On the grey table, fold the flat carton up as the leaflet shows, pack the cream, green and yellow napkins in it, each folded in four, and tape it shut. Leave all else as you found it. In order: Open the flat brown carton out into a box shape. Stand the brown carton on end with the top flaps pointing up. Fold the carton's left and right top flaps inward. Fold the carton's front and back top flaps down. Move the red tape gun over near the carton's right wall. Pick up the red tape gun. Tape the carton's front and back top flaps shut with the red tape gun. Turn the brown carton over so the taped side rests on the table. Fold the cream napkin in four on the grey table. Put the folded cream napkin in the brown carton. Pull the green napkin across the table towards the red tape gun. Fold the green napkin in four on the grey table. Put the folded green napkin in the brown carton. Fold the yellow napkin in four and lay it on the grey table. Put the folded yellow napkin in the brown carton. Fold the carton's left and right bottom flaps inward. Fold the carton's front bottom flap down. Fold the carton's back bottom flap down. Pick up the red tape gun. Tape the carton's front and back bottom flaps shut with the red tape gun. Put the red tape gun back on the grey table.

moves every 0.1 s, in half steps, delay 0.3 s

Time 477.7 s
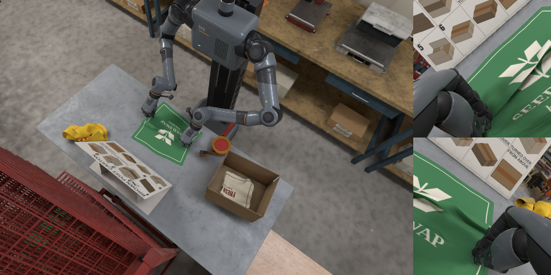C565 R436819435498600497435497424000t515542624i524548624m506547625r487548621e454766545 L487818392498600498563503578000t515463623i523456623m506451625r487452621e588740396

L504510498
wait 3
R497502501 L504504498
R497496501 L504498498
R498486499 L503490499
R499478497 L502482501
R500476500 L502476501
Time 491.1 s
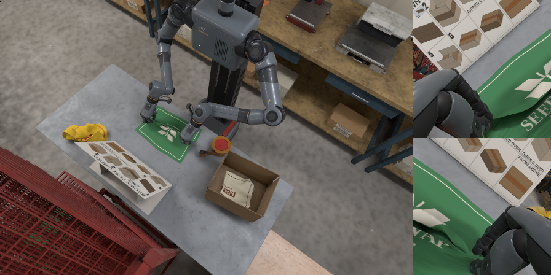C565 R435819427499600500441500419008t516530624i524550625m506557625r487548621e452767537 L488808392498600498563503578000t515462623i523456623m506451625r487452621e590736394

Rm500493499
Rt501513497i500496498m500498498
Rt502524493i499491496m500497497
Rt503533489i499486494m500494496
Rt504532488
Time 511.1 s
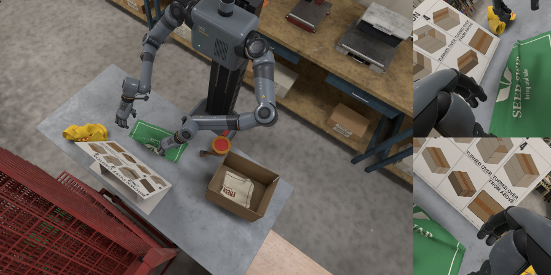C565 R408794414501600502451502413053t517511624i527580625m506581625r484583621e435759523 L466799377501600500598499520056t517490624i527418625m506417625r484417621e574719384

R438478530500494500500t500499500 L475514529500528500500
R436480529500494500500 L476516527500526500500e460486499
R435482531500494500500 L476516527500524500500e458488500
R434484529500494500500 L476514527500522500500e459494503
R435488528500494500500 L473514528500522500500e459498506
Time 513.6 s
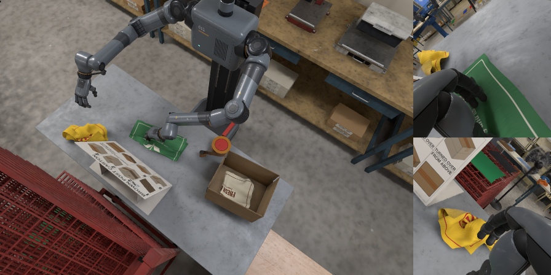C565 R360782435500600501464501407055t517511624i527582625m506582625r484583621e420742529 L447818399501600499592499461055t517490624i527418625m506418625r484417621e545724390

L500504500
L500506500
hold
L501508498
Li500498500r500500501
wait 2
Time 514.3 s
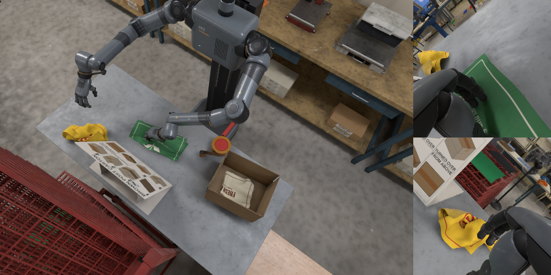C565 R360782435500600501464501407055t517511624i527582625m506582625r484583621e420742529 L447818399500600499592499461056t517490624i527418625m506417624r484417621e545724390

Lt500495500i500505500m500504500r500505500
hold
Lm500505500r500505499
L504508498t500496500i500505500m500505500r500506499
L504510498t500496500i500505500m500505500
Lt500496500m500505500r500505500
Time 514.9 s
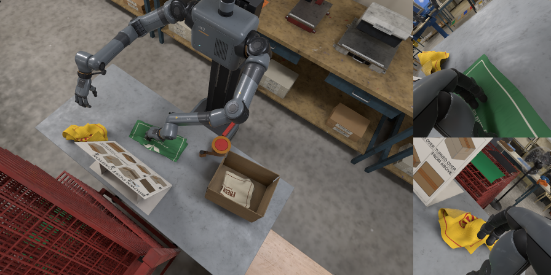C565 R360782436500600501464501407055t517511624i527582625m506582625r484583621e420742529 L447818399500600499592500461049t517486624i527420625m506421624r485422621e545724390

Lt500496500i500505500m500505500r500504500
Lt500496500i500505500m500505500r500504500
Lt500495500m500505500r500504500
Lt500495500i500505500m500505500r500504500
L507508497t500494500i500505500m500505500r500504500
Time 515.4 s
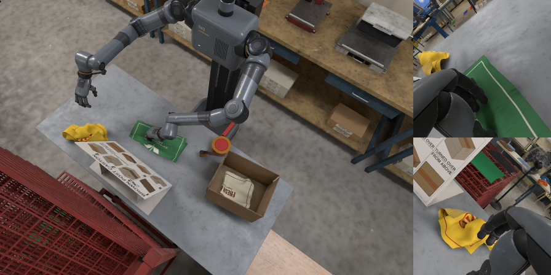C565 R360782436500600501464501407055t517511624i527582625m506582625r484583621e420742529 L447818399500600499592500461039t517482624i526424625m506427624r485429621e544724390

Lt500494500i500505500m500505500r500504500
L504510498t500494500i500505500m500505500r500504500
Lt500494499i500505500m500505500r500504500
Lt500493499i500505500m500505500r500504500
Lt501493500i500505500m500506500r500504500
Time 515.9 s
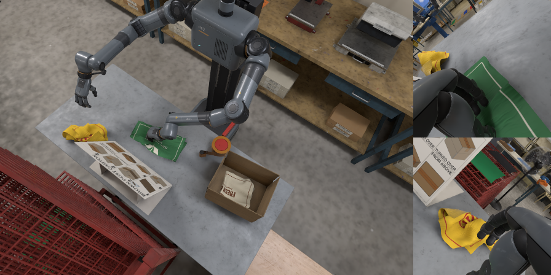C565 R360782436500600501464501407055t517511624i527582625m506582625r484583621e420742529 L447818399500600499592500461028t516476624i526429625m506434625r486435621e545724390

Li500505500m500506500r500504500
Lt500496500i500505500m500506500r500504500
Lt500494500i500505500m500506500r500504500
Lt500494500i500505500m500506500r500504500
L504508498t500493500i500505500m500506500r500504500
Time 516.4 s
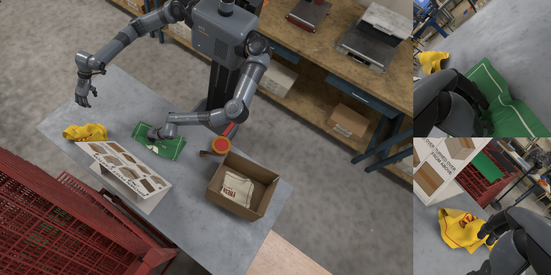C565 R360782436500600501464501407055t517511624i527582625m506582625r484583621e420742529 L447818399500600499592499461013t517468624i525436625m506441625r486441621e545724390

Lt500492499i500505500m500506499r500504500
L504510498t500496499i500505500m500501499r500504500
Li499506500r500504500
Li499506500r500504500
L504510498t501491497i500503498m500502499
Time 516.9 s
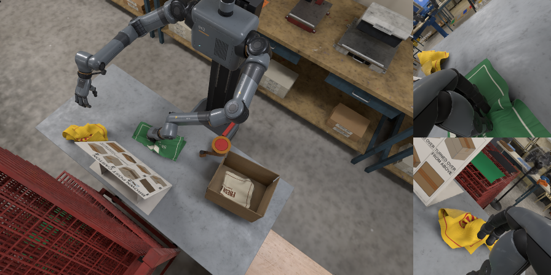C565 R360782436500600501464501407055t517511624i527582625m506582625r484583621e420742529 L447818399501600499592499461004t516465625i524442625m506446625r487447621e545724390

Lt502481494i499508496m500506498
Lt504472489i499512494m500508497
L504508498t504470488i499515494m500508497r500501500
hold
Lt505472488m500508496
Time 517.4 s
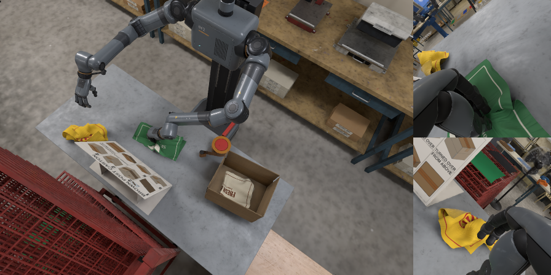C565 R360782436500600501464501407055t517511624i527582625m506582625r484583621e420742529 L447818399501600499592499461000t515462624i524444625m506447624r487451621e545724390

hold
Lm500509496
hold
L504510498
hold
hold
L504508498
hold
L504510498
hold
Lr500501500
L504508498
hold
L504510498
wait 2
L504508498
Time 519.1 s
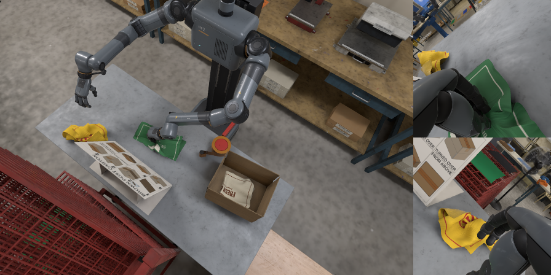C565 R360782436500600501464501407055t517511624i527582625m506582625r484583621e420742529 L447818399501600499592499461000t515461624i524444625m506447625r487451621e545724390

hold
L504510498
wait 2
L504502498
L504494498
L501484498i499515493
L500472500
L500466500
L501468498
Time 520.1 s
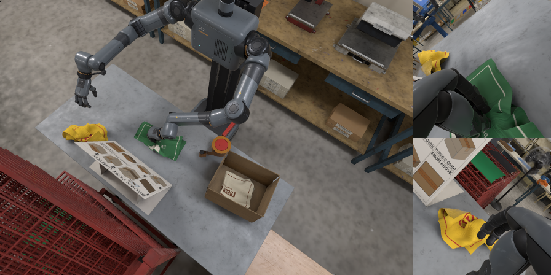C565 R360783435500600501464501407055t517511624i527582625m506582625r484583621e420742529 L447816398501600499592498461000t515461624i524445625m506446625r487451621e545723389

L500468500
L500470500
L500474500
L502480501
L500484500
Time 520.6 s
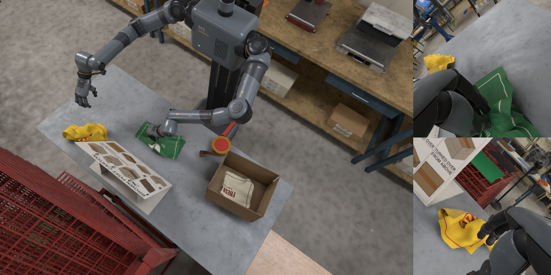C565 R360782435500600501464501407055t517511624i527582625m506582625r484583621e420742529 L447808398501600499592499461000t515461624i524445624m506446625r487451621e548718387

L500490500
L500494500
hold
hold
hold
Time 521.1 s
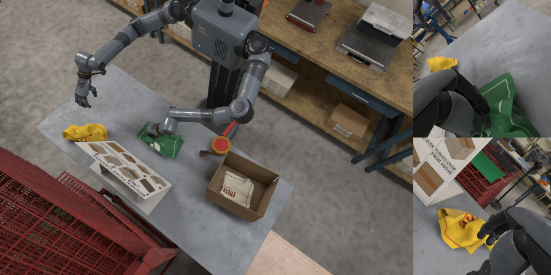C565 R360782435500600501464501407055t517511624i527582625m506582625r484583621e420742529 L447804398501600499592498461000t515461624i524445624m506446625r487451621e548716386

L500494500
L500486500e499486497
L500478500
L502474501
L502472501
L500472500
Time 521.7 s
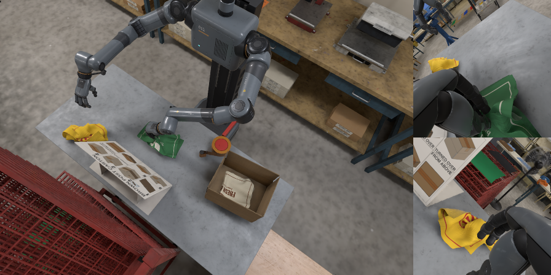C565 R360782435500600501464501407055t517511624i527582625m506582625r484583621e420742529 L447801398501600499592498461000t515461624i524445624m506446625r487451621e549714386

L500472500
L500472500
L500474500
L500480500
L500486500
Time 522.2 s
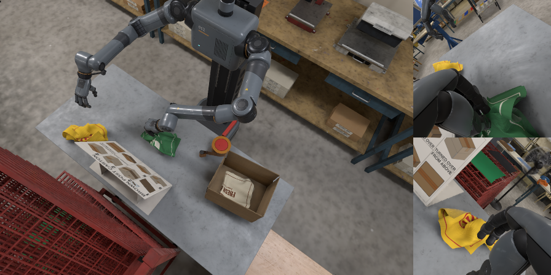C565 R360782435500600501464501407055t517511624i527582625m506582625r484583621e420742529 L447794398501600499592499461000t515461624i524445624m506446625r487451621e550710384

L500492500
L500496500
L500498500
hold
hold
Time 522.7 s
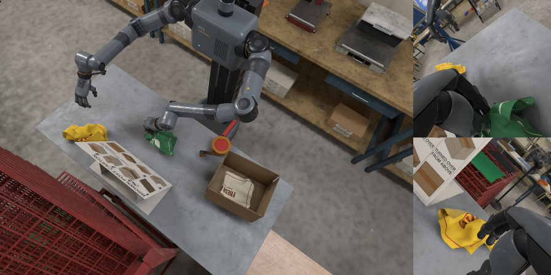C565 R360782435500600501464501407055t517511624i527582625m506582625r484583621e420742529 L447790399501600499592498461000t515461624i524445624m506446625r487451621e551709384

L500490500
L500478500
L500464500e505476496
L502458501e508472496
L502456501e505476496
L500454500e507476497
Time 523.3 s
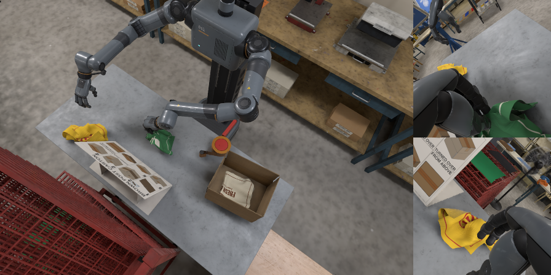C565 R360782435500600501464501407055t517511624i527582625m506582625r484583621e420742529 L447787399501600499592499461000t515461624i524445624m506446625r487451621e551707384

L501454498e504478498
L501454498501502498500e507478497
L507458497e511484498
L511456498501504498500e514480497
L516458494e517478497
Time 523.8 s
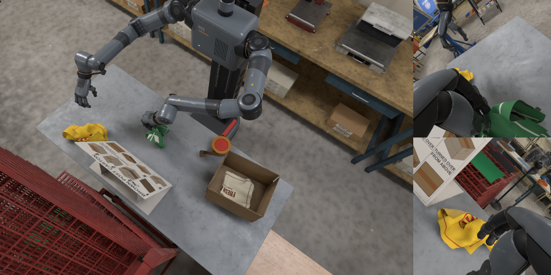C565 R360783435500600501464501407055t517511624i527582625m506582625r484583621e420742529 L448774398501600499592498460000t515461624i524445624m506446625r487451621e554699383

L519462494
L519468494500502500500
L513474495
L509482497501502498500
L506486499
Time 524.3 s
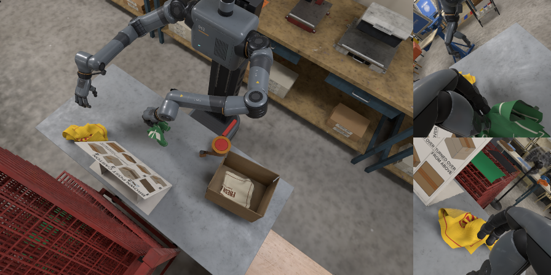C565 R360783435500600501464501407055t517511624i527582625m506582625r484583621e420742529 L451764397502600499591498459000t515461624i524445624m506446625r487451621e558695382

L504492498
hold
hold
hold
hold
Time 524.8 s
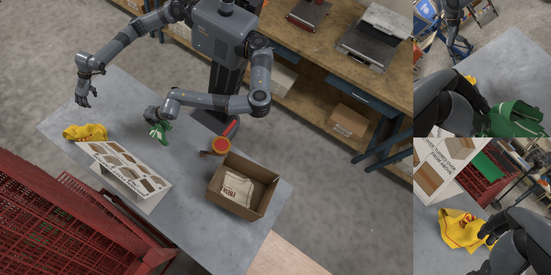C565 R360782435500600501464501407055t517511624i527582625m506582625r484583621e420742529 L453760396502600500590498457000t515461624i524445624m506446625r487451621e561693382

hold
hold
hold
hold
hold
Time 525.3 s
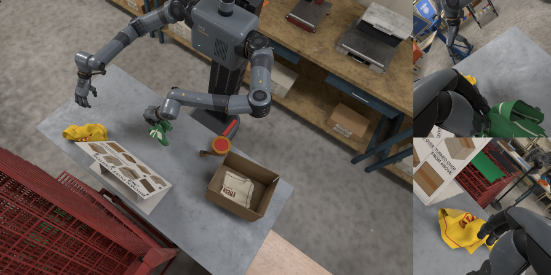C565 R360782435500600501464501407055t517511624i527582625m506582625r484583621e420742529 L453760396503600500590498458000t515461624i524445624m506446625r487451621e560693382

hold
hold
hold
hold
hold
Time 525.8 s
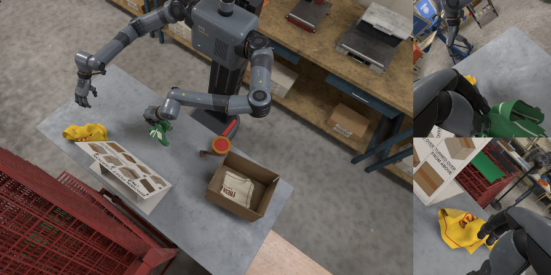C565 R360782435500600501464501407055t517511624i527582625m506582625r484583621e420742529 L453760396503600500590498458000t515461624i524445624m506446625r487451621e560693382

hold
hold
L507486497
L515468496500502500500
L523454491498502499500
L528446488499502497500
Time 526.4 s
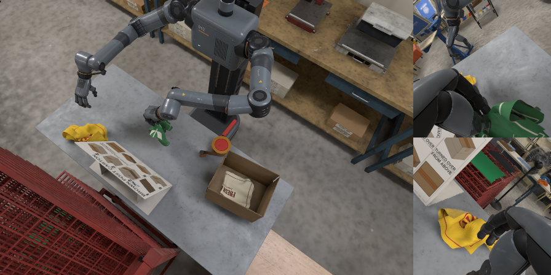C565 R360782435500600501464501407055t517511624i527582625m506582625r484583621e420742529 L453760396503600500590497457000t515461624i524445624m506446625r487451621e561693382

L533444487499504497500e529468503
L536446483
L538450480499502497500
L540452477499502497500
L541454475498504496500
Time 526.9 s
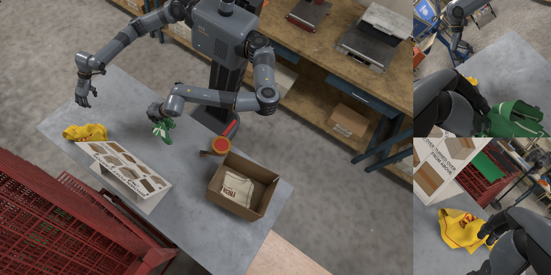C565 R360783435500600501464501407055t517511624i527582625m506582625r484583621e420742529 L461747393504600499589496455000t515461624i524445624m506446625r487451621e569686382

L543456473
L545458473499502497500
L546462471501502496500
L546466469499502494500
L546466469497500493500e528482509
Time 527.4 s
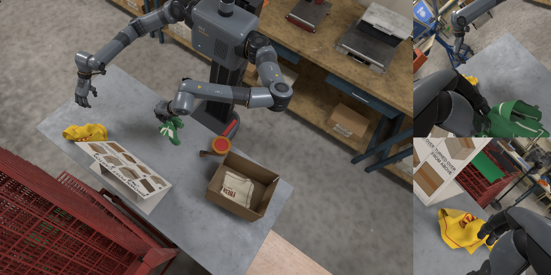C565 R360782435500600501464501407055t517511624i527582625m506582625r484583621e420742529 L472734387506600497588494454000t515461624i524445624m506446625r487451621e579682384

L546468469496500495500e526480511
L547468467496500495500
L550470466497500493500
L551472465499500494500
L549476464498500496500
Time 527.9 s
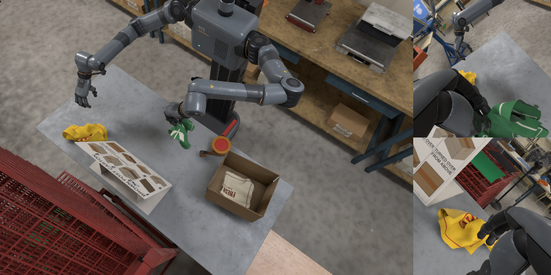C565 R360783435500600501464501407055t517511624i527582625m506582625r484583621e420742529 L485725379510599495588489453000t515461624i524445624m506446625r487451621e587679387

L549480464496500495500
L552480463497500493500
L552482463499500494500
L552486463499500494500e521492512
L553488461496500495500e521492512
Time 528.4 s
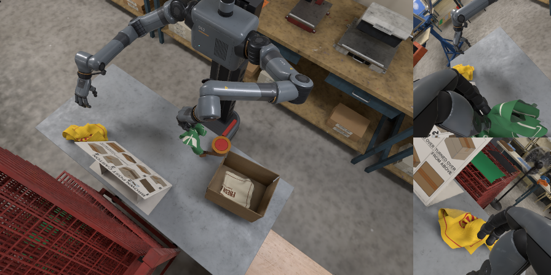C565 R360782435500600501464501407055t517511624i527582625m506582625r484583621e420742529 L499719369514599493587484454000t515461624i524445624m506446625r487451621e595677389

L553492461496500495500e519494511
L553496461498500496500
L553500461498500496500
L554502460499500494500
L554502460499500494500
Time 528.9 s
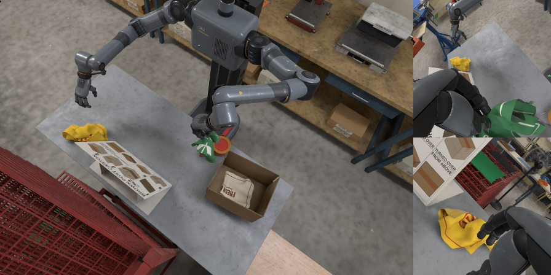C565 R360782435500600501464501407055t517511624i527582625m506582625r484583621e420742529 L514715359518598491586480454000t515461624i524445624m506446625r487451621e601676393

L551500462498500496500
L552500463497500498500
L553502461498500496500
L553502461498500496500
L553502461498500496500
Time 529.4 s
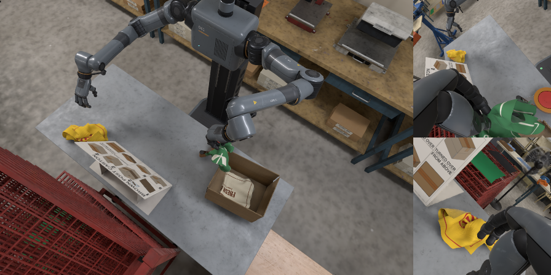C565 R360782435500600501464501407055t517511624i527582625m506582625r484583621e420742529 L527716349521597490586476454000t515461624i524445624m506446625r487451621e604677394

L554502460498498496500
L553502461498498496500
L553502461498500496500e500498500
L553504461e497496498
L552504460498500496500
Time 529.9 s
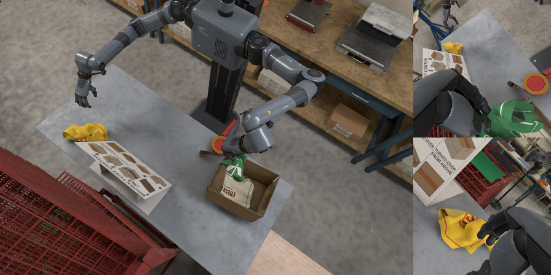C565 R360782435500600501464501407055t517511624i527582625m506582625r484583621e420742529 L543716337525596488585473455000t515461624i524445624m506446625r487451621e606678395

L553506461496500495500
L553506461496500495500
L553506461498500496500
L548514465497500493500
L543526469497500493500
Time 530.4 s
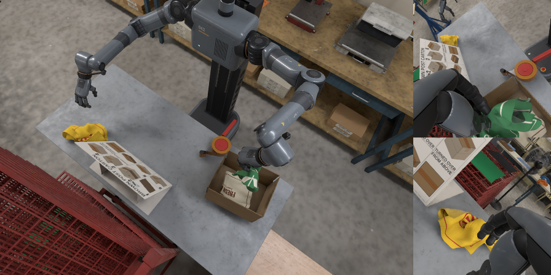C565 R360782435500600501464501407055t517511624i527582625m506582625r484583621e420742529 L558718327528595486584469456000t515461624i524445624m506446626r487451621e606679394

L532544478496500495500
L522558489
L516564494498500496500
L512564496
L511566495
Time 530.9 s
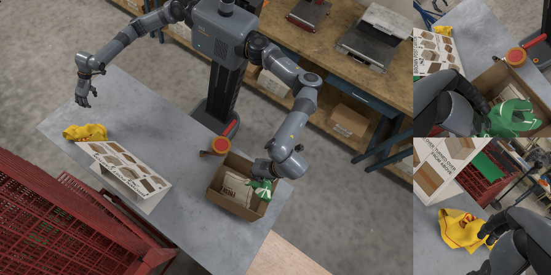C565 R360783435500600501464501407055t517511624i527582625m506582625r484583621e420742529 L569725319532594485583465457000t515461624i524445624m506446626r487451621e605682393

L511566495498500499500e503508499
L513564495
L516560494497500498500
L517562493498500496500
L521562490498500496500
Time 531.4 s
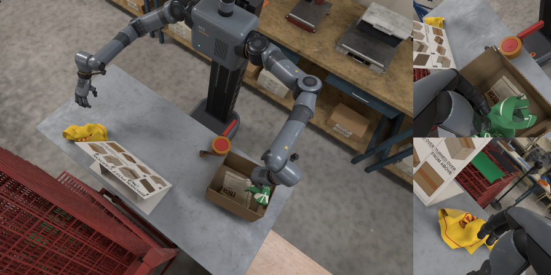C565 R360782435500600501464501407055t517511624i527582625m506582625r484583621e420742529 L572742317533593484582463457000t515461624i524445624m506446626r487451621e606685393

L522562489498500496500
L522558489498500496500
L520550489
L516538491498500499500
L512528494497500498500
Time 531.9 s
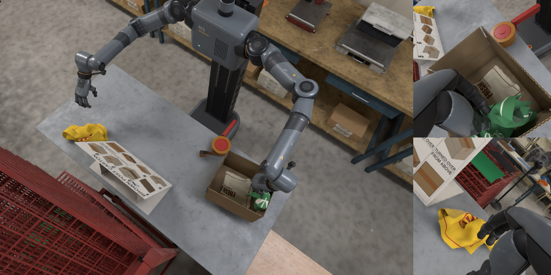C565 R360782435500600501464501407055t517511624i527582625m506582625r484583621e420742529 L578760315537591482581459458000t515461624i524445624m506446626r487451621e605691391

L509520497
hold
hold
hold
hold
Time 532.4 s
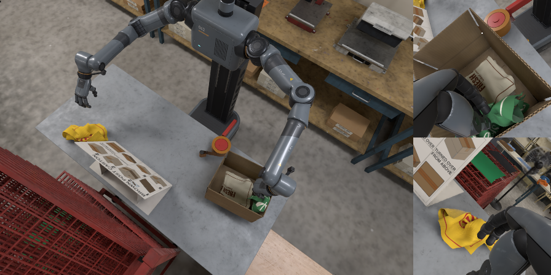C565 R360782435500600501464501407055t517511624i527582625m506582625r484583621e420742529 L582769313538590481580457458000t515461624i524445624m506446626r487451621e604694390

L502500501
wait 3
L496508502
L489518505502500501500
L482526509
L476528513501500503500
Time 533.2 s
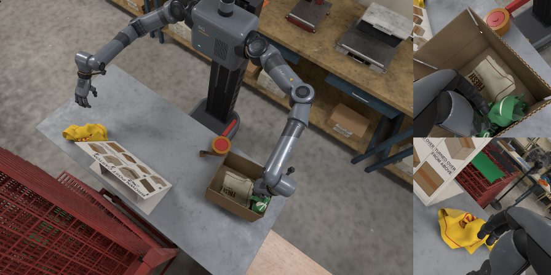C565 R360782435500600501464501407055t517511624i527582625m506582625r484583621e420742529 L582769313538590481580457459000t515461624i524445624m506446626r487451621e604694390

L473528515502500504500
L471526517502500504500e495502497
L469524517501500506500e498500499
L469520517503500507500e498502499
L469520517504500505500
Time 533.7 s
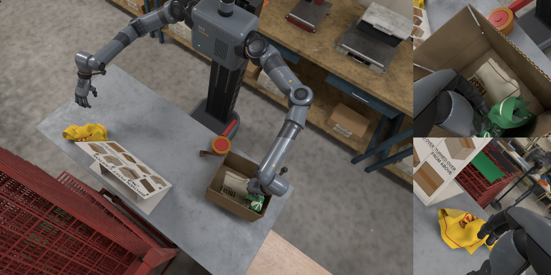C565 R360782435500600501464501407055t517511624i527582625m506582625r484583621e420742529 L575777316536592482581460458000t515461624i524445624m506446626r487451621e603696390

L469522517504500505500
L469524517503500507500
L470524516503500507500
L470524516503500507500
L471526517504500508500
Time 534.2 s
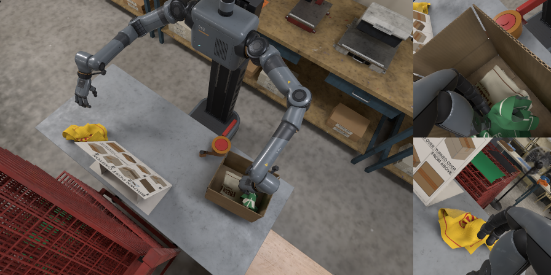C565 R360782435500600501464501407055t517511624i527582625m506582625r484583621e420742529 L566783321531594485583466457000t515461624i524445624m506446626r487451621e602697389

L473528515504500508500
L474528513503500509500
L474528513503500509500
L475530515504500508500
L475530515504500508500
